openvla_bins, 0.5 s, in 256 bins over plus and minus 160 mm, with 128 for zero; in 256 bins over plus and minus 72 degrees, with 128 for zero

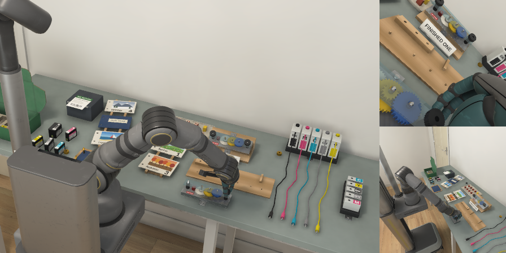R 130 224 1665, -8 82 56, 42 -49 77, 16, tips 12 24 104, 20 54 105, 5 53 105. Base. Camera 1166, 7 -82 -56

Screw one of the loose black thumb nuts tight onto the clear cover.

129 128 128 121 212 185 5 128 128 128 128 128 128 128 128 128 128 128 128
